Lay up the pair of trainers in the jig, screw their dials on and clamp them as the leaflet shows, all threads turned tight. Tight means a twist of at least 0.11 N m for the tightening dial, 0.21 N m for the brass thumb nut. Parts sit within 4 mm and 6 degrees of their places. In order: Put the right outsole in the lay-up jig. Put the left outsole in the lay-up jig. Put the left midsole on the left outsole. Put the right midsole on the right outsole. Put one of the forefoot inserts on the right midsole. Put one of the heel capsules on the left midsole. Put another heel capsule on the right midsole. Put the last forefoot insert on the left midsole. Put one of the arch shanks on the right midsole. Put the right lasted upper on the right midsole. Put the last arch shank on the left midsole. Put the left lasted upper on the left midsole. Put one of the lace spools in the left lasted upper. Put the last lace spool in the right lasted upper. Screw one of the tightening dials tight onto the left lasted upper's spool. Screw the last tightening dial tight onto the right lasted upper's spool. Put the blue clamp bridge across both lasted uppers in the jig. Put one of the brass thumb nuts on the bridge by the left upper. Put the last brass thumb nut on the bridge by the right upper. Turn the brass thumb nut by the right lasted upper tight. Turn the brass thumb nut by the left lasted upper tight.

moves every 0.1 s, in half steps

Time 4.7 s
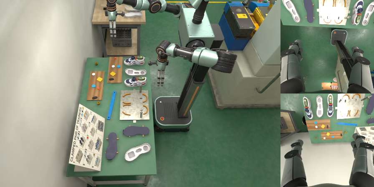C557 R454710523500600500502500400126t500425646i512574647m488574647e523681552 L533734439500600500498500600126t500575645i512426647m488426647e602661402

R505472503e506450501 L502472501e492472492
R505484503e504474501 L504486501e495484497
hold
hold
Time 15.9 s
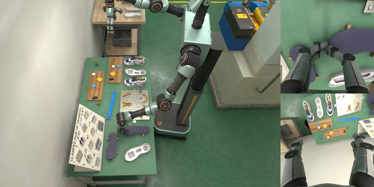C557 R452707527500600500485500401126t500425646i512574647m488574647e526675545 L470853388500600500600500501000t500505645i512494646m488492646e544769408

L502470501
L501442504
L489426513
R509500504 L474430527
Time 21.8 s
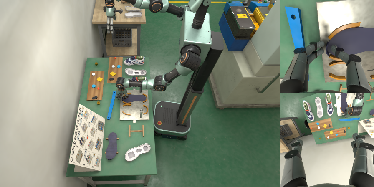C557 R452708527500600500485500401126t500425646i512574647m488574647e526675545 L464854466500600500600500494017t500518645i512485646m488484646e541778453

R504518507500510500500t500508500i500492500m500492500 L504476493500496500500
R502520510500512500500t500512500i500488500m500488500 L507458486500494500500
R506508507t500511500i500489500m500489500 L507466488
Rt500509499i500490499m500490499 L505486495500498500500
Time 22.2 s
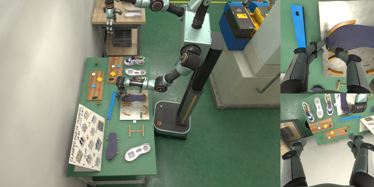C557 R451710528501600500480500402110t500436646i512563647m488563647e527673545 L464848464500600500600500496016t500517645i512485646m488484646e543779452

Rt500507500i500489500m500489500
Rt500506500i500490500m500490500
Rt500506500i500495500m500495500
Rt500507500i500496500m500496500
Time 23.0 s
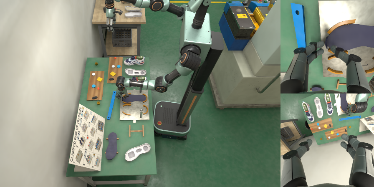C557 R451710528500600500480500402074t500452647i512544647m488544647e527672545 L465848463500600500600500499017t500518645i512484646m488484646e543779451

Rt500497499i500506500m500506500 L516476430500466500500
Rt500497499 L523468406500454500500
L526466393500448500500
L526464387500446500500
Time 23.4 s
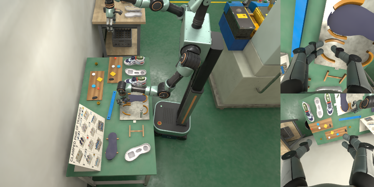C557 R451710528500600500480500402082t500450646i512549647m488549647e527672545 L468842445500600500596500528019t500518645i512483646m488483646e548782437

L527466389500446500500
L525470391500446500500
L525474389500444500500
L526478387500444500500
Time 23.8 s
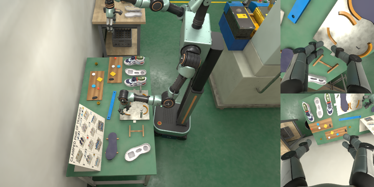C557 R451710528500600500480500402083t500449645i512549647m488549647e527673545 L473836421499600500577501564019t500518645i512483646m488483646e554778416

L528484386500446500500
L528490386500446500500
L526496387500444500500
L526500387500444500500
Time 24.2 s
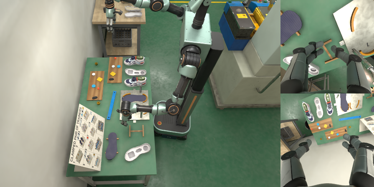C557 R451710528500600500480500402083t500449645i512549647m488549647e527673545 L479834397500600500546500589019t500518645i512483646m488483646e559769398

L527504389500446500500
L529510388500446500500
L528512386500446500500
L527512389500446500500
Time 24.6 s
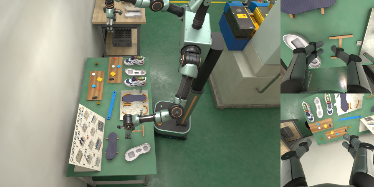C557 R451710528500600500480500402083t500449645i512549647m488549647e527673545 L483836376500600500513500599019t500518645i512483646m488483646e561760387

L522510404499454502500
L519508425499464502500
L513504454498476500500
L508498482
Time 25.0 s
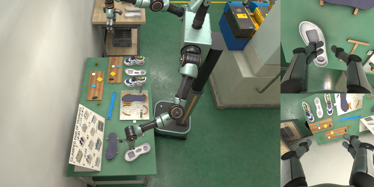C557 R451710528500600500480500402083t500449645i512549647m488549647e527673545 L488839356500600500480500598019t500518645i512483646m488483646e559756385

hold
R507500504
hold
hold
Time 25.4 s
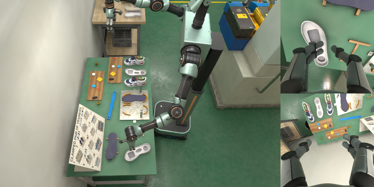C557 R451710528500600500480500402083t500449645i512549647m488549647e527672545 L488839356500600500480500598019t500518645i512483646m488483646e559756384

B500501500
B501508497
B503520490
B505533483
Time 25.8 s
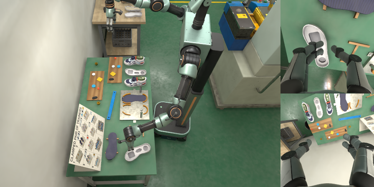C557 R451710528500600500478500402083t500449645i512549647m488549647e526673543 L484838354499600499482501598019t500518645i512483646m488483646e556756382

B507545477
B509554473
B509559471
B509558471
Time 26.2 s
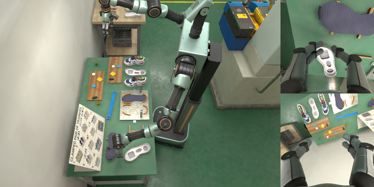C557 R445710515501600500471501404083t500449645i512549647m488549647e523673528 L465839341500600500489500599019t500518645i512483646m488483646e541756366

B509554472
B508547475
B506537481
B503524488
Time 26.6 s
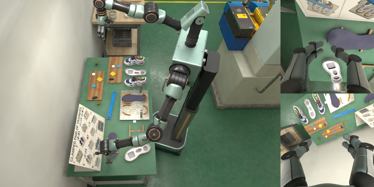C557 R441710509501600500465501406083t500449645i512549647m488549647e519672515 L450839333500600500496500600019t500518645i512483646m488483646e526756351

B501511494
hold
hold
hold
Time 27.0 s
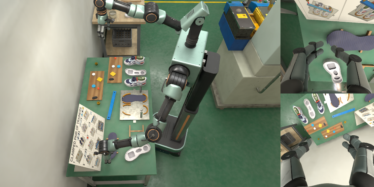C557 R441710509500600500464500407083t500449645i512549647m488549647e518672513 L448838333500600500497500600019t500518645i512483646m488483646e524756349

hold
hold
hold
hold
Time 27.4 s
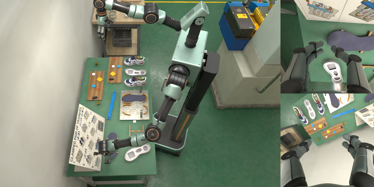C557 R441711508501600500464501407083t500449645i512549647m488549647e518673513 L448839332500600500497500600019t500518645i512483646m488483646e523756349

hold
hold
hold
L526496498500480500500
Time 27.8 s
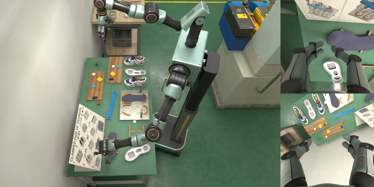C557 R441710509500600500464500407083t500449645i512549647m488549647e518672513 L448839333499600500495500600019t500518645i512483646m488483646e523756349

R506502499 L546496493500464500500
L539496493500472500500
L518496498
hold
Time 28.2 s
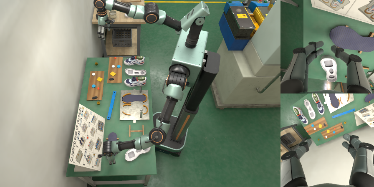C557 R441710508501600500464500407083t500449645i512549647m488549647e518673513 L454839331500600500479500598019t500518645i512483646m488483646e529753344

hold
hold
hold
L504496501
